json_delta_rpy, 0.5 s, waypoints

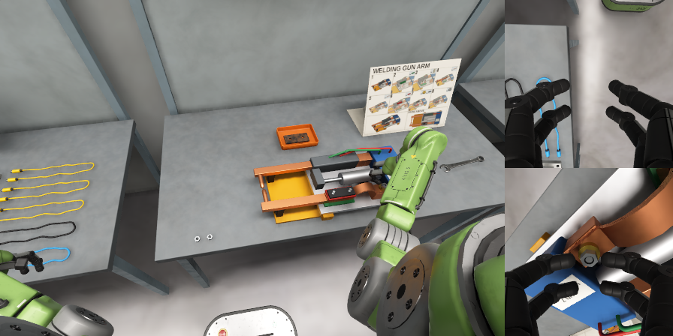R 481 -547 99, 13 -11 -99, 64 76 0, 26, tips 18 -21 130, 18 21 131, -18 20 130, -18 -20 130. L 304 531 165, 0 0 -100, -100 -1 0, 45, tips 19 31 146, 18 -31 146, -18 -31 147, -18 31 146. Base. Head -9 54. Camera 105 -11 820, 57 -9 -81, -15 -99 0

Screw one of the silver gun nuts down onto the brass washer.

{"right": {"position": {"x": 1.9, "y": 19.2, "z": 0.3}, "rotation": {"roll": 0.1, "pitch": 0.2, "yaw": 67.5}, "thumb": {"thumb_x": 0.0, "thumb_y": -0.4, "thumb_z": 0.0}, "index": {"index_x": 0.0, "index_y": 0.4, "index_z": 0.0}, "middle": {"middle_x": 0.0, "middle_y": 0.1, "middle_z": 0.1}, "ring": {"ring_x": 0.0, "ring_y": 0.2, "ring_z": 0.1}}, "left": {"position": {"x": -0.1, "y": -0.1, "z": 0.1}, "rotation": {"roll": -0.1, "pitch": 0.0, "yaw": 0.0}, "index": {"index_x": 0.0, "index_y": -0.9, "index_z": -0.1}, "middle": {"middle_x": 0.0, "middle_y": -0.7, "middle_z": -0.1}, "ring": {"ring_x": 0.0, "ring_y": 0.1, "ring_z": -0.1}}}
